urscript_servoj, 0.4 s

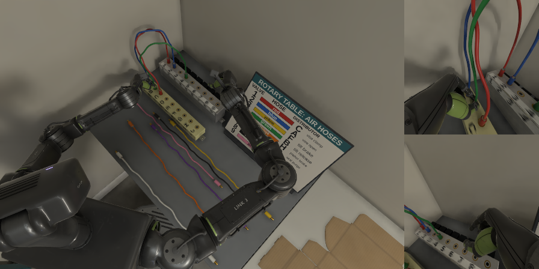R joints 90 45 -96 84 61 -34 93, 673 -167 190, 27 63 -73, 93 -38 1, 13, tips 15 27 124, 15 67 125, 7 44 74, -10 40 66, -22 40 60. L joints 51 23 -56 83 9 -69 115, 667 110 75, 50 -45 -74, -65 -76 2, 0, tips 17 -35 124, 16 -54 125, 6 -44 67, -10 -41 60, -22 -40 53. Torso joints 456. Base. Camera 54 -270 1034, 41 9 -91, 25 -97 1
servoj([1.5715, 0.7813, -1.6817, 1.4652, 1.0687, -0.5856, 1.6291]) # right
rq_move(221) # right
set_thumb([0.015, 0.027, 0.124]) # right
set_index([0.015, 0.067, 0.125]) # right
set_middle([0.007, 0.044, 0.074]) # right
set_ring([-0.010, 0.040, 0.066]) # right
set_little([-0.022, 0.040, 0.060]) # right
servoj([0.8916, 0.3957, -0.9748, 1.4571, 0.1516, -1.1982, 2.0146]) # left
rq_move(255) # left
set_thumb([0.017, -0.035, 0.124]) # left
set_index([0.016, -0.054, 0.125]) # left
set_middle([0.006, -0.044, 0.067]) # left
set_ring([-0.010, -0.041, 0.060]) # left
set_little([-0.022, -0.040, 0.053]) # left
set_torso([0.456])
set_base([0.000, 0.000, 0.0000])

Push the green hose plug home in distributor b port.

servoj([1.6580, 0.7905, -1.7320, 1.5712, 1.0776, -0.7735, 1.5376]) # right
set_index([0.015, 0.068, 0.125]) # right
set_ring([-0.010, 0.040, 0.065]) # right
set_little([-0.021, 0.040, 0.059]) # right
servoj([0.8936, 0.4866, -0.9619, 1.6250, 0.1951, -1.3017, 2.0072]) # left
rq_move(218) # left
set_thumb([0.015, -0.026, 0.124]) # left
set_index([0.015, -0.067, 0.125]) # left
set_middle([0.006, -0.043, 0.073]) # left
set_ring([-0.010, -0.041, 0.063]) # left
set_little([-0.022, -0.040, 0.058]) # left
set_base([0.000, 0.000, 0.0003])
